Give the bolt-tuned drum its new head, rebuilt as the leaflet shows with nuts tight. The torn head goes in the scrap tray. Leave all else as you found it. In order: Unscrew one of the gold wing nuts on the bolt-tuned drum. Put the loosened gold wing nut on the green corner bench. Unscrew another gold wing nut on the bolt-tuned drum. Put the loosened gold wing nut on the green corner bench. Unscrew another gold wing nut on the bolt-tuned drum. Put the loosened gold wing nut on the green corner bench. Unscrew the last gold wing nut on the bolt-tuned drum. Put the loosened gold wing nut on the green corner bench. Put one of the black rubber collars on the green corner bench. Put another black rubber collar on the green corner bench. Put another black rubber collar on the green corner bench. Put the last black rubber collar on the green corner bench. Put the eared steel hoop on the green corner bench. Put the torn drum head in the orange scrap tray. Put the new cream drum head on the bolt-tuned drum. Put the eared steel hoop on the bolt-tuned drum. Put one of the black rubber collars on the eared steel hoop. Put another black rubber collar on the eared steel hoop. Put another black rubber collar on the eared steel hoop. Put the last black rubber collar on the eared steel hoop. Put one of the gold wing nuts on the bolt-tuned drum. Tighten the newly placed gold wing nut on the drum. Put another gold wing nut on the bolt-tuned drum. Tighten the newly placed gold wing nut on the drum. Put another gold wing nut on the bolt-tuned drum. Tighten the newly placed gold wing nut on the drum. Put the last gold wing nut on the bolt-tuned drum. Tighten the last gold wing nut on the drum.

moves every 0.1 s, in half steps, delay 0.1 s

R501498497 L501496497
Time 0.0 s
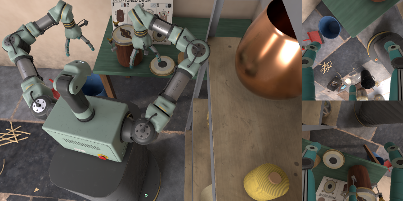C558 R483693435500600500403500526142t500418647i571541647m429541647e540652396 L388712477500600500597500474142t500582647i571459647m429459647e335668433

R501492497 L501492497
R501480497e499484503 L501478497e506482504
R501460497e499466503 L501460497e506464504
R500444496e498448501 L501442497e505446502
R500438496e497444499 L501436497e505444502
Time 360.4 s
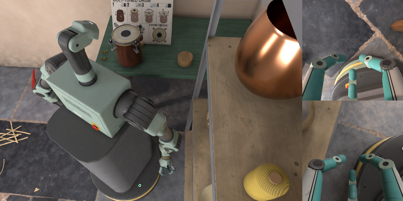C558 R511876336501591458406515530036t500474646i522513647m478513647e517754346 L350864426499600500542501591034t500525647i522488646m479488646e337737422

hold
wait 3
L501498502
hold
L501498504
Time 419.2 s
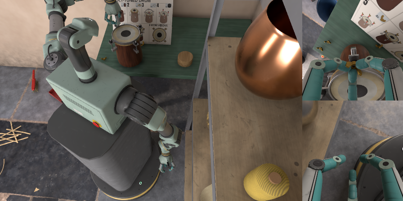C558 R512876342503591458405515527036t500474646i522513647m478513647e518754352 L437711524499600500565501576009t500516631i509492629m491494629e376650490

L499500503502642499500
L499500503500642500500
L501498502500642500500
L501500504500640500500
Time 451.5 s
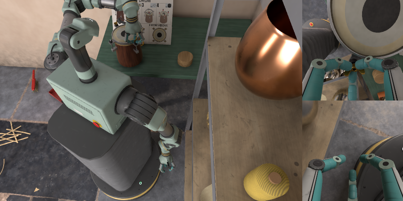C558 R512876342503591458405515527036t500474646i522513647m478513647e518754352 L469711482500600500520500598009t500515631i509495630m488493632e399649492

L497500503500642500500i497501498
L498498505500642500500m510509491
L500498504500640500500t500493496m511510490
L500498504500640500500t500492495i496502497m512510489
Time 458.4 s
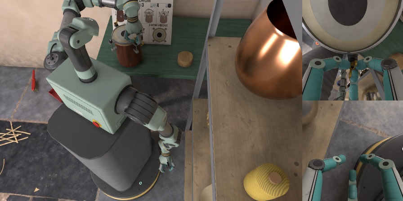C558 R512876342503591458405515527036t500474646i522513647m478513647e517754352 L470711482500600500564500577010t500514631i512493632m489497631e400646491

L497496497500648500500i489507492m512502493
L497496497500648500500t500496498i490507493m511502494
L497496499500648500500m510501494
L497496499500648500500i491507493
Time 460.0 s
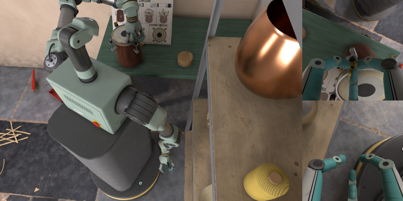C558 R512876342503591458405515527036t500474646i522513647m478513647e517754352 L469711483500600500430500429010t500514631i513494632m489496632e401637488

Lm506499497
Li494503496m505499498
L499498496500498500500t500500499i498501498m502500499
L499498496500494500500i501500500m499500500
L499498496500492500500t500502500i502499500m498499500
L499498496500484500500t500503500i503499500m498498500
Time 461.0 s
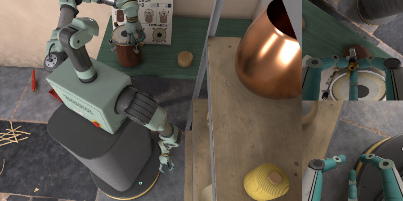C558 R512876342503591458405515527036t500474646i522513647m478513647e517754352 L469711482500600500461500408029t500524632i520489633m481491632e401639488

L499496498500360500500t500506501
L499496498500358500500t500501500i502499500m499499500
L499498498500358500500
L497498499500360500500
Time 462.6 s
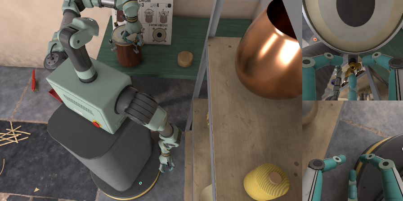C558 R512876342503591458405515527036t500474646i522513647m478513647e517754352 L469711482500600500515500599044t500530633i526485633m474485632e400649492

L499498498500406500500
hold
hold
hold
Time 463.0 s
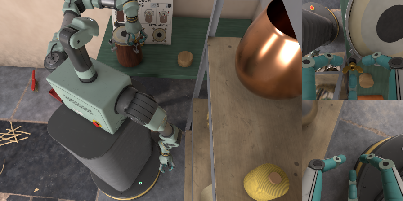C558 R512876342503591458405515527036t500474646i522513647m478513647e517754352 L470711483500600500464500593044t500530633i526485633m474485632e400651492

L499496498500500500500
Lt500494500i496502500m504502500
L499496496t500486500i490506500m510506500
L498498494i490506500m510506500
L496498495500502500500t500490500i489506500m510506500
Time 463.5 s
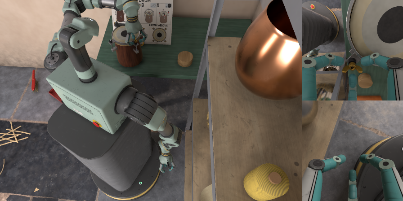C558 R512876342503591458405515527036t500474646i522513647m478513647e517754352 L470711482500600500463500593030t500521633i521488633m479488633e400651492

L497498497500510500500t500502499i498501499m502501499
L497498499500550500500t500498497i494503496m506503496
L499498498500594500500t500493495i490506493m511506493
L500498500500630500500t500490494i487508491m513507491
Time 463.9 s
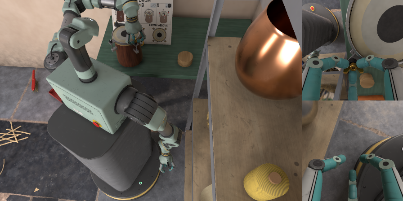C558 R512876342503591458405515527036t500474646i522513647m478513647e517754352 L469711482500600500478500598016t500517631i513492631m486492631e400650492

L500496500500640500500t500493496i492505495m509505494
L500496500500644500500t500493495i492504494m510506493
L500496500502642499500i491504494m511506492
L500496500502644499500t500493495
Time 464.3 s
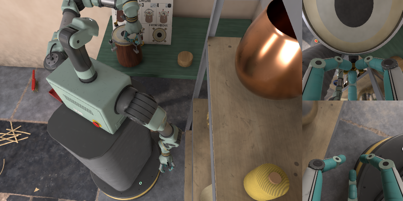C558 R512876342503591458405515527036t500474646i522513647m478513647e517754352 L469711483499600499558501582011t500515631i510495629m488493630e400646491

L502496499502644499500
L502496499500644500500
L502496499500642500500
L501496497500642500500
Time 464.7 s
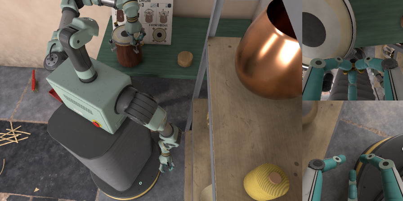C558 R512876342503591458405515527036t500474646i522513647m478513647e517754352 L469711483500600500600500509011t500515631i510495629m488493630e400643490

L501496497502644499500
L501496497500644500500
L500496496500644500500
L500496496500642500500
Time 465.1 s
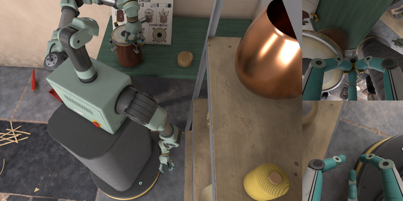C558 R512876342503591458405515527036t500474646i522513647m478513647e517754352 L470711483500600500572501430011t500515631i510495629m488493630e401640489

L500496496499642498500
L500496496499644498500
L500496496500644500500
L498496494500644500500
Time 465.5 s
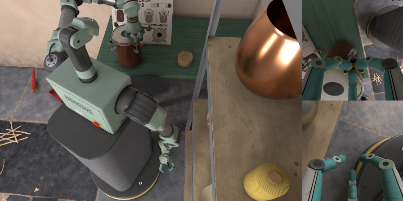C558 R512876342503591458405515527036t500474646i522513647m478513647e517754352 L470711483501600500494500400011t500515631i510495629m488493630e401639488

L498496494500634500500
L499496496500596500500
hold
Lt500494496i493503496m509505494
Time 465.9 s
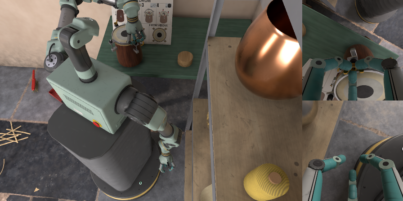C558 R512876342503591458405515527036t500474646i522513647m478513647e517754352 L470711482500600500429500429011t500515631i510496629m488493630e401637488

Lt500496497i495502497m507504496
hold
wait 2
L497498499500498500500t500498499i498501499m504502498
L497498497500496500500t500499500i499500500m501500500
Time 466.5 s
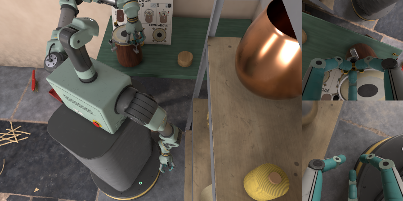C558 R512876342503591458405515527036t500474646i522513647m478513647e517754352 L470711482500600500428500431011t500515631i510496629m488493631e401637488

L495498498500494500500t500502500i501499500m499499500
L496498500500484500500t500503500i503499500m497499500
L496498500500446500500t500505500i504498500m496499500
L496498500500404500500t500509501i509495501m492496500
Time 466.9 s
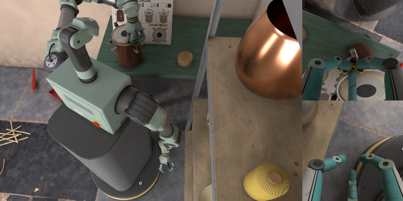C558 R512876342503591458405515527036t500474646i522513647m478513647e517754352 L470711482500600500436500423016t500518632i513494630m485492631e401637488

L497498499499372498500t500512502i515490502m490494501
L497498499499362498500i516489502m491495501
L498498501500360500500i513489502
L497498499500360500500t500502500i505495501m497498501
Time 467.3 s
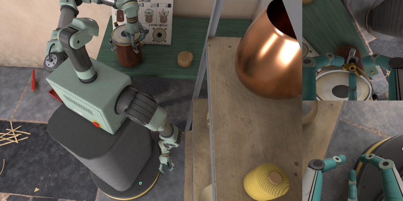C558 R512876342503591458405515527036t500474646i522513647m478513647e517754352 L470711482500600500510500401044t500529633i529484632m475486632e400640489

L499496498500360500500t500501499i498500501
L499496496500360500500t500500499i496502500
L499498498500360500500i496503500
L499498498500360500500
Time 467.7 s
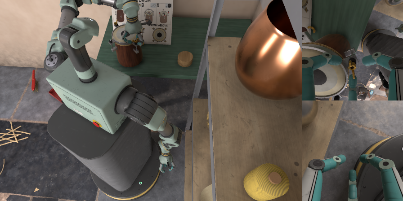C558 R512876342503591458405515527036t500474646i522513647m478513647e517754352 L470711482500600500581500441045t500530633i527484633m474485633e400642490

L499498498500360500500i499501500
L499498498500360500500
L499498498501360502500
L497498499501360502500
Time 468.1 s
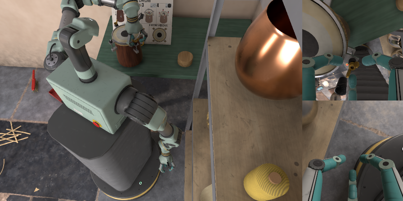C558 R512876342503591458405515527036t500474646i522513647m478513647e517754352 L470711482500600500598500522044t500530632i526485632m474485633e400645490

L499498498500360500500
L497496499502360499500
L499498498500360500500
L497498497500358500500e501516504
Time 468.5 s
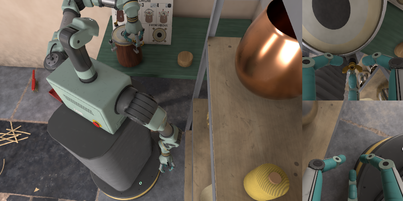C558 R512876342503591458405515527036t500474646i522513647m478513647e517754352 L470711482499600500548500588044t500530632i526485632m474485633e400648491

L499498498500358500500
L499498498500368500500
L499498498500408500500
L497498499500452500500
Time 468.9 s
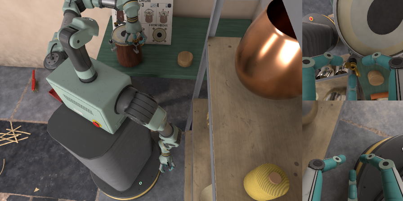C558 R512876342503591458405515527036t500474646i522513647m478513647e517754352 L470711482500600499473501596044t500530632i526485632m474485633e400651492

hold
hold
hold
L500498496500496500500t500495500i497502500m504502500
L502496493500492500500t500487500i490506500m510506500
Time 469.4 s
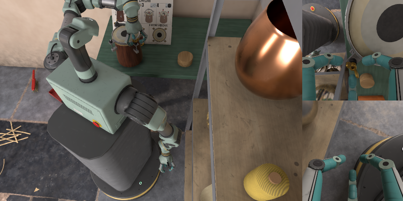C558 R512876342503591458405515527036t500474646i522513647m478513647e517754352 L470711482500600499466500594042t500529632i526485632m475485633e400651492

L502496493500488500500i490506500m510506500
L500496496500496500500t500490500i490506500m511506500
L499498496500540500500t500503499i499501499m502501499
L497498497500592500500t500500498i496502497m504503497
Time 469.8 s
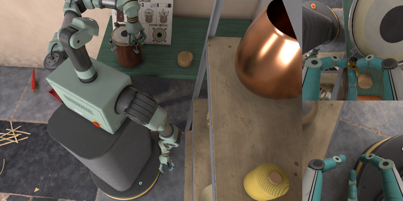C558 R512876342503591458405515527036t500474646i522513647m478513647e517754352 L470711482500600499466501594019t500518633i515491633m486492633e401651492

L495498498502630499500t500496496i492504493m508505493
L496498500502642499500t500489495i486508491m513508491
L494498502500644500500
L494498502500644500500t500491496i492507496m509505495
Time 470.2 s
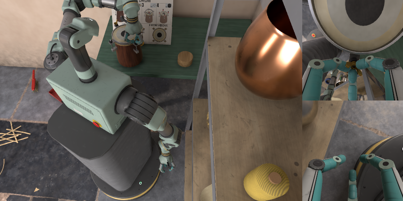C558 R512876342503591458405515527036t500474646i522513647m478513647e517754352 L469711482499600500545500589010t500516631i509492628m491495628e400647491

L494498502500646500500
L496498501500646500500m509505494
L497500503500646500500i493508494
L499500503500644500500t500491494m510505493
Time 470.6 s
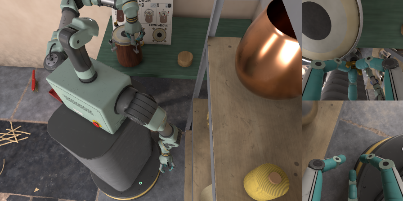C558 R512876342503591458405515527036t500474646i522513647m478513647e517754352 L469711482499600500597500523009t500516631i508492629m491495629e400644490

L499500503500644500500
L501500504500644500500
L503500503500646500500
L503500501500646500500
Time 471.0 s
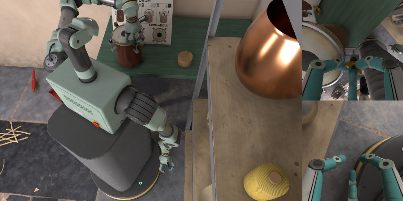C558 R512876342503591458405515527036t500474646i522513647m478513647e517754352 L469711483500600500580500440009t500516631i508492629m491495629e400641489

L504500500500646500500
L504500500500646500500
L506500498500646500500
L505500496500646500500
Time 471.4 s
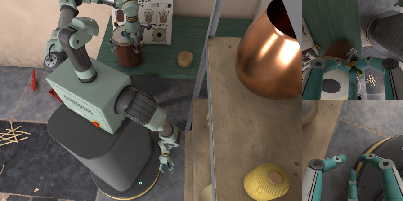C558 R512876342503591458405515527036t500474646i522513647m478513647e517754352 L469711483500600500505500400009t500516631i508492629m491495629e401639489

L505500496500644500500
L504500494500636500500
L502500495500596500500
L502500495500550500500
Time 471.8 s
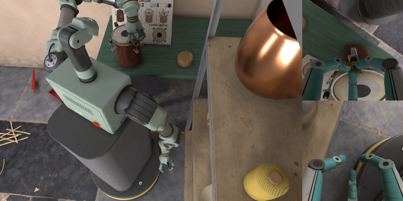C558 R512876342503591458405515527036t500474646i522513647m478513647e517754352 L470711483500600500432500427009t500516631i508492629m491495629e401637488

L500500496
Li494508494m510506492
L500500496500500500500
Lt500493496i495506496m508505494
L500500494500498500500t500498499i498502499m503502498
L498500494500494500500t500501500i501500500m499500500
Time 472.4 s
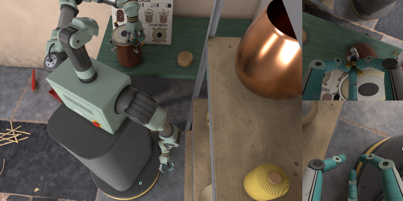C558 R512876342503591458405515527036t500474646i522513647m478513647e517754352 L470711483500600500427500431009t500516632i508492629m491495630e401637488

L497500492500492500500t500502500i502499500m498499500
L495500491500482500500t500503500i504499500m497498500
L495500491500448500500t500504500i505498501m496498501
L495498493500406500500t500512501i516494503m486492502
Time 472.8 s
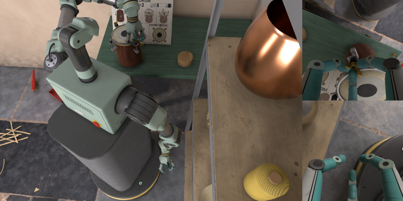C558 R512876342503591458405515527036t500474646i522513647m478513647e517754352 L470712483500600500436500424016t500519632i510490629m488493630e401637488

L498498494500376500500i519493503m483490502
L499498498500366500500t500508501i518494502m487492502
L499498498500364500500i507498501m495497501
L497498499500364500500i500501501m500500501
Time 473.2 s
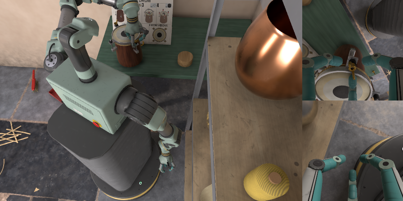C558 R512876342503591458405515527036t500474646i522513647m478513647e517754352 L470712482500600500507500400047t500530633i529483632m473484632e401639489

L497498499500364500500
L497496499500364500500
L499496498500362500500
L499496498502364499500
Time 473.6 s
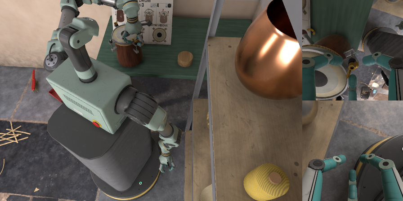C558 R512876342503591458405515527036t500474646i522513647m478513647e517754352 L470712482500600500578500437044t500530633i526485633m474485633e401642490

L499498498502364499500
L499498498500364500500
L499498498500364500500
L499498498500364500500
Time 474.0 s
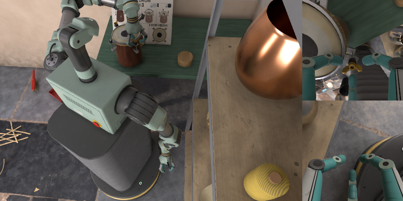C558 R512876342503591458405515527036t500474646i522513647m478513647e517754352 L470711482500600500599500514044t500530633i526485633m474485633e400644490

L497498497500364500500e503514503
L497498499500364500500
L497498499500364500500
L499498498500364500500
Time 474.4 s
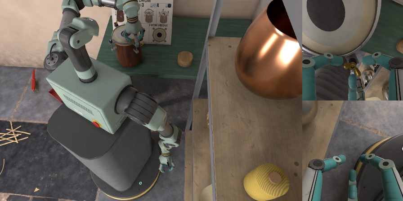C558 R512876342503591458405515527036t500474646i522513647m478513647e517754352 L470712482500600500557500582044t500530633i526485633m474485633e400647491

L499498498500364500500
L499496498500364500500
L497498499500364500500
L499498498500372500500
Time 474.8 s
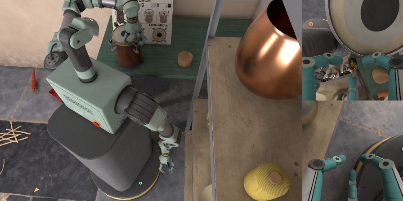C558 R512876342503591458405515527036t500474646i522513647m478513647e517754352 L470711482500600500479500598044t500530633i526485633m474485633e400651492

L499498498500410500500
L499498498500454500500
L499498498500486500500
hold
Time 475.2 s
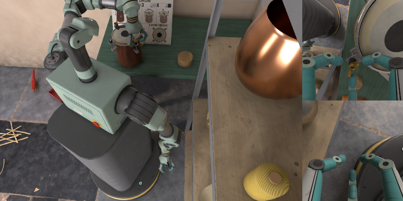C558 R512876342503591458405515527036t500474646i522513647m478513647e517754352 L470712482500600500442500581044t500530633i526485633m474485633e400653492

hold
Lt500494500i496502500m504502500
L500496500500500500500t500487500i489506500m510506500
L500496500500498500500t500487500i489506500m510506500
L500496500500504500500t500490500i489506500m511506500
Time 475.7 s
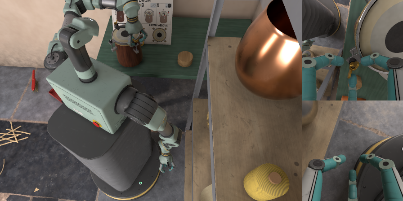C558 R512876342503591458405515527036t500474646i522513647m478513647e517754352 L470712482500600499442500581030t500522633i520488633m479488633e400653492

L499498498500544500500t500502499i498501499m502501499
L499498496500590500500t500499497i494504496m506503496
L499498496500626500500t500494495i490506492m510506492
L498496494500636500500t500491495i489507492m512506492
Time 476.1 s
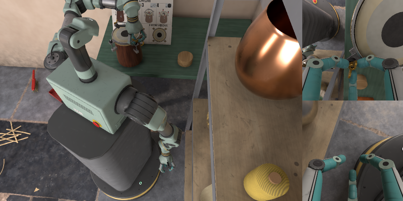C558 R512876342503591458405515527036t500474646i522513647m478513647e517754352 L470712483500600499470501595017t500518631i513492631m485493632e401651492

L496496495502638499500t500493497i489506493m512505493
L497496497502638499500t500494497i488507492m512504493
L497496497500638500500
L497496497500638500500t500492496i487508491m513504492
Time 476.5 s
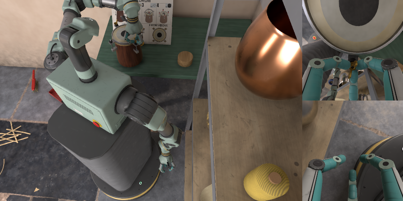C558 R512876342503591458405515527036t500474646i522513647m478513647e517754352 L470712482499600500550500587011t500514630i512493631m488496630e401647491

L497496497500638500500
L497496497499638498500
L497496497500638500500
L495496498500638500500
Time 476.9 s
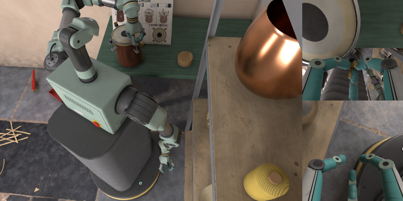C558 R512876342503591458405515527036t500474646i522513647m478513647e517754352 L470712482500600500598500522010t500513630i512493631m488496631e400644490

L495496498500640500500
L496496500500640500500t500494496i488507491m512503492
L496498500500638500500m511503492
L497498499500638500500t500494497i489507492
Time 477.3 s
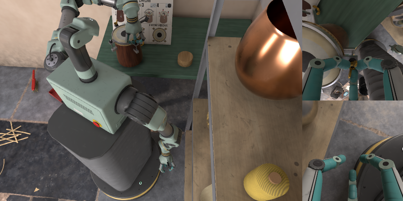C558 R512876342503591458405515527036t500474646i522513647m478513647e517754352 L469712482500600500581500442010t500513630i512493632m488496631e400641489

L497498499500638500500m511502493
L497498499500638500500
L498498501500638500500
L498498501500638500500
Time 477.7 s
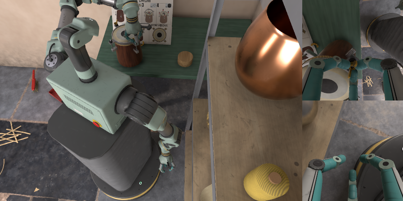C558 R512876342503591458405515527036t500474646i522513647m478513647e517754352 L469712482500600500512500401010t500513631i512493632m489495631e400639489

L498498501500638500500t500495497i490507493m510502493
L500498500500632500500
L500498500500592500500t500496497
L499498498500548500500
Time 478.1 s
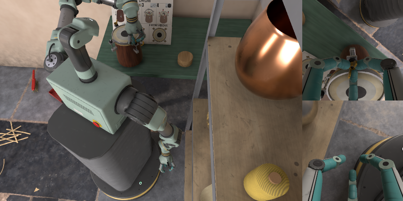C558 R512876342503591458405515527036t500474646i522513647m478513647e517754352 L469712483500600500436500423010t500513631i512493632m489495631e401637488

hold
hold
Lt500495498i489507492m511502493
Lt500496498i491506494m508502495
